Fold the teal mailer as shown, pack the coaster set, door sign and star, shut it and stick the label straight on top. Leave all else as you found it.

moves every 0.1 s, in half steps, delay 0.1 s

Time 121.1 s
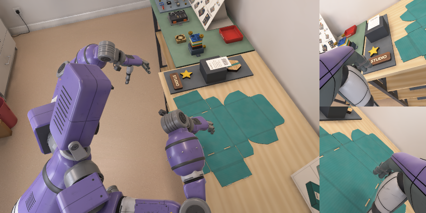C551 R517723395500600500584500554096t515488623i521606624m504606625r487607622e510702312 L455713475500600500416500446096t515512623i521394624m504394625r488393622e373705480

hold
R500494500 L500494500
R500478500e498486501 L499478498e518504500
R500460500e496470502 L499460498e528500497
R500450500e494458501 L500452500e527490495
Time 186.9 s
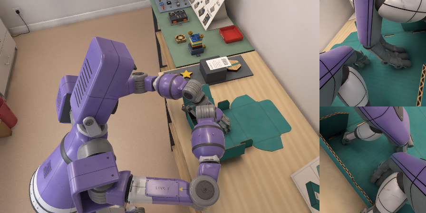C551 R526749403464590475573544553056t515510624i521580625m504582625r487586622e517703328 L539754425502600500412502548096t515522617i521383618m504382619r488383615e455723475

Rt500503500i500514500 L515458510495490507500t500499502i500506504m500506504r500505503
Ri500515500m500510501 L530446527486474512500t498488506i500511507m500510506r500511508
Rt500502500i500516500 L548446543477460517500t498489506i500513508m500512507r500511508
Ri500517500m500510502 L557450551471450518500t499493503i500506503r500505503
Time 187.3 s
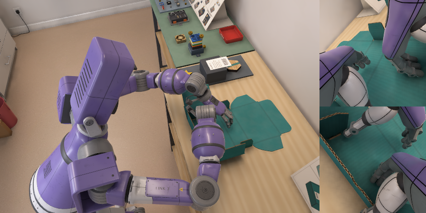C551 R526749403464590475572544553057t515510624i521580625m504583624r487586622e517703327 L541747428497600495408499540096t516524617i521385619m504385621r488384617e458720474

Rt500501501i500518500 L559454555471448518500t500495502r500503501
Ri500519500m500511502 L558456558470446520500t500500499i500504501m500502500
Ri500520499 L547468554468446517500t500506496i501500500m500501500
Rt500502500i501521498 L530488552467446511500t500500501i500499500
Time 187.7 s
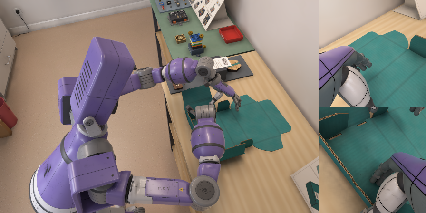C551 R526749403464590475573544553059t515509625i521581626m504584625r487586622e517703327 L554735439489594468401489500096t515517620i521393623m504391624r488390620e465712470

Ri501522497m500511501 L512508548466448504500t500496502i499500500e474518523
Ri501523497 L499522546463448499500t500487504i499505502m500502501
Rt499501499i501523497m500512501 L495522534471458497500t500498501i501500500m500499500
Ri501524497 L500512516i501498499m500499500
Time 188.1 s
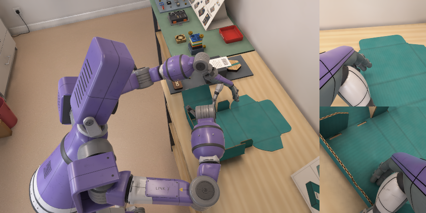C551 R526749403464590475572544553059t515509625i521581625m504584625r487586622e517703327 L556736448504582443408482467096t515511622i520395624m504392624r488391620e461715474

Ri501525498 L504504503497496499500
Ri501525497 L504502500500500500500
Ri501526497m500512502 L504504503
R500532496i501527496 L501520502
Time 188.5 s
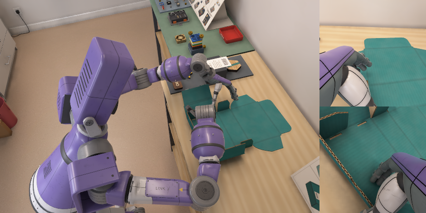C551 R526749403464590475573544553060t515508624i521582626m504585625r487586622e517703327 L555737448508580441409481463096t515515622i521392622m504391624r488391620e458717475

L495546498
Rt499501501i501528496m500512502 L487552498
L485532497
Ri501529495 L484512495
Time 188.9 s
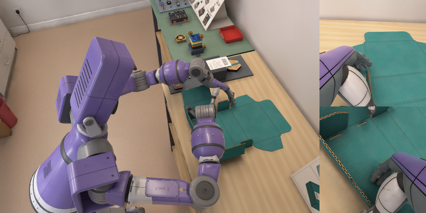C551 R526749403464590475572544553061t515508624i521582626m504585625r487586622e517703327 L554743448508581441409481463096t515515622i521392622m504391624r488391620e456721475

Ri501530495m500512502 L482506496
Rt499502500i501530494 L482500496
Ri501531494m500512502 L486494496
R501532497494500506500i501531494 L486488496499500503500i499502501
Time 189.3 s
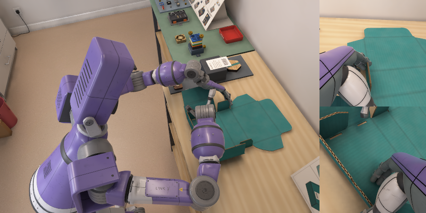C551 R526749403464590475572544553062t515507625i521583625m504585625r487586622e517702327 L549744447508581441409482463096t515515622i522389622m503389623r488391620e452724478

Ri501530494 L486484494m501503501
R500534496t499503499 L483480493497502504500i498505502m501504501
L480480492i498506503
Ri502526495m500512501 L475480491i498507503m501508502
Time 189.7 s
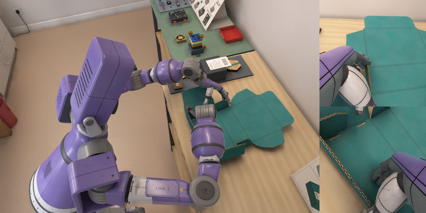C551 R526748403465590475573543554064t515508624i520588624m504586626r487586622e517702327 L545740446507580441409481463096t515515622i522388621m503385623r488391620e450723479

Ri502524496 L469482489497500504500m501510502
Ri503522496 L466486487498500505500m501512503
Ri503520497m500509501 L464492483498502505500i499505502m501514503e481496515
Rt499501501i502518498 L465498480498502505500m500516503e481496515
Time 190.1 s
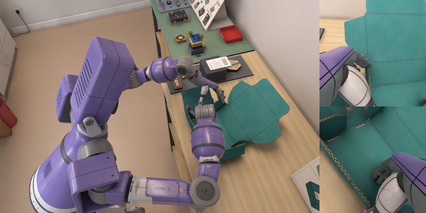C551 R526748403466591476573542554067t515509624i521592624m504589626r487586622e517702327 L539735444507580441410480462096t515515622i521393624m505383622r488391620e447722482

Ri502516498m500507501 L464506479497502506500m499518504
Rt500503500i501509499m500506499r500498500 L463514481498502508500i498501500m498519504
Rt500508500i500497500m500499499 L462516484498502508500i497503500
Rt501514499i499491500m500496499 L464518487i496502500
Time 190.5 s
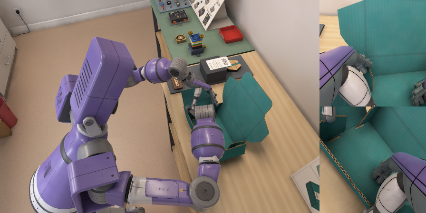C551 R526748403466591477573541554068t515508624i521592625m504591626r487585622e517702327 L531734440506580441410479462096t515515622i523393624m503399625r488391620e442722485

Rt501519498i499488500m500494499 L467522488497502506500i496501499m502500500
Rt501514499i499491501m500497500 L476518493i496500498m502498500
Rt500507500i500497501m500501500 L488512495m502497500
Rt500502501i500504501 Li496495496m503497500
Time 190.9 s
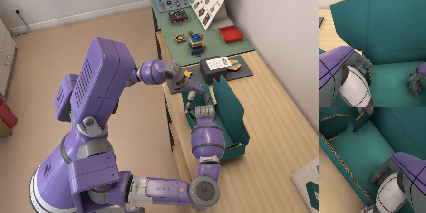C551 R526749403465591476573542554051t516516624i521580625m504584624r487584622e517703327 L524737438504580440410477463096t515515622i522395624m503397625r488391620e437724487

Rt500500501i500506501m500505502 Lm503497500
Rt500499501i500508501m500505502 Li495498498m503496499
Lm504496499
Rt499500500i500509501 Li494500500
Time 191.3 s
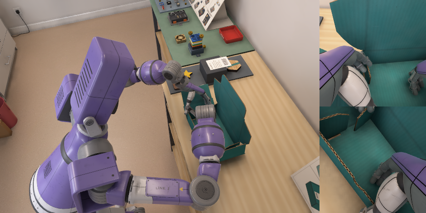C551 R526749403465590475573543553055t516512625i521579625m504583624r487584622e517703328 L524737438504580440410477464096t515515622i523392621m503395624r488391620e437724487

Rm500506502 Li494501501m504496500
Rt500500499 L504508503500498500500i493502501m505495500
Ri500510500 L505512504502498492500
L505518504509498486500i493502501m505494499
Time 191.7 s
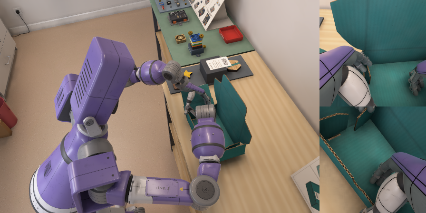C551 R526749403465590475573543553056t516510624i521579625m504583624r487584622e517703328 L524737438505580440410478463096t515515622i523392622m503395625r488391620e437724487

Rt499501500 L504524503518498486500m506493499
L504524498521498489500i492500500m506492498
L504524498519498490500
R496522493498500501500t499501501 L504522500514498492500m506493499
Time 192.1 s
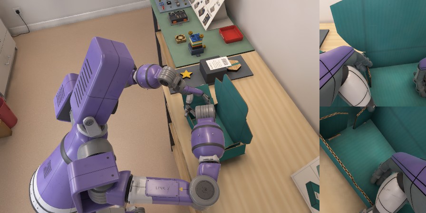C551 R526749403465590475573543553057t516509624i521579625m504584624r487584622e517703328 L524739438516586451408495461096t515515622i523392623m503392624r488391620e433726487

R494506494506498490500t499500501i500509501m500505502r500501500 Li491500500
R489478492514498479500t499502500i500505500m500500501r500499500
R479444491522496473500i500501500m500498501e497476452 Lt500498500
R474414489521492475500t500503500i500496500m500499500e498460454
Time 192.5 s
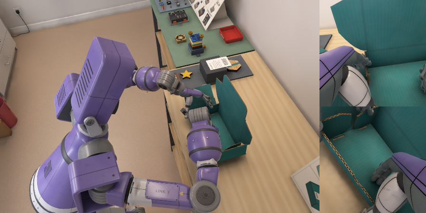C551 R525746403476595481576530557060t515510624i521585625m504586625r487584622e517703323 L525741439519587456408500460096t515517621i522388622m503386623r488391620e432727487

R477402487514486484500t499500500i500499500m500498500 Lt500496501m506501500
R491408482509480491500t500504500i500496500m500495500r500495500 Lm506503500
R502418470508472494500i500496500 Li492504501m506504501
R509432452512464493500t500501500i500499500m499500500 Lt499496502i492505501m506505502
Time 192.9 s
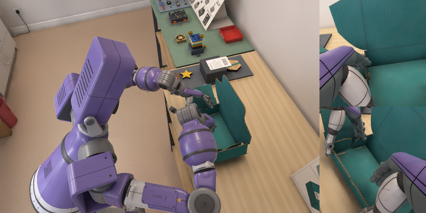C551 R522726400490599490571514568053t515513624i521581625m504581626r487581622e516694315 L525741439519587455408499460096t515517621i521389622m503386623r488391620e433727487

R518452436516454492500t500506500i500496500m500499500 Li492506501m506506502
R526468425519446492500t500501500i500499500m500499500 Lt499495502m506507502
R532476420519444492500t500506500i500496500m500497500 Lm506508501
R537482421518444491500t500499500i500501500 Lt499494501i493504500m506508501
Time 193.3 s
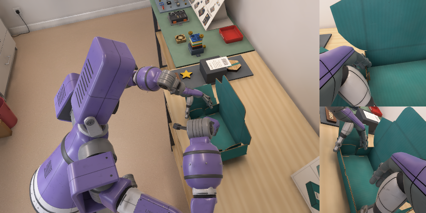C551 R526717386498600500544501590047t515517624i521578625m504580626r487579622e509693297 L525741439519587455408499460096t515517621i521392623m503387623r488391620e433727487

R543492427519446492500 Lm506509501
R555502432520446494500e466514457 L500508500t499494501i493503500m506509502
R571514437523448497500e484520483 Lm506510502
R583524442525450500500t500499500e508526514 Li494502500
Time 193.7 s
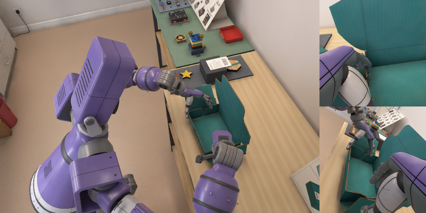C551 R536715371500599515506485599047t515516624i521578625m504578626r487579622e500696283 L525741439519587455408499460096t515513622i520393623m504388623r488391620e433727487

R586532452526452502500e530530543 Lt500498501i494501500m506511502
R572530464521460500500e533522550
R536518483511480499500 Lt499499500m506512502
R510504497502494499500 Lt499499501i494500500
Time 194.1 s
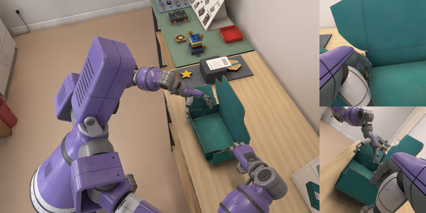C551 R552721362492595530477468592048t515515624i521578625m504578626r487579622e504702289 L525741439519587456408500460096t515513622i520394623m504389623r488391620e433727487

Li494499499m506512502
hold
Lt500497501i494499499m506513502
R499518503504502500500 Lt500496501i494498499
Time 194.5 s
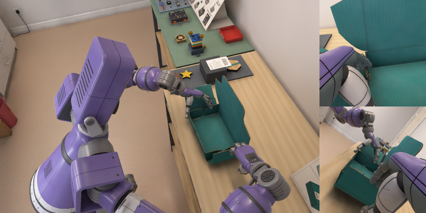C551 R552721362492595530476469592048t515515624i521578625m504578626r487579622e505702291 L525741439519587455408500460096t515516621i521394623m504389623r488391620e433727487

R496550509515506503500 L500508500
R490564528521506505500 L503508501i494497499m506514503
R485546560516504505500 L504508500t500496500
R480524578510500502500 Lm506514502
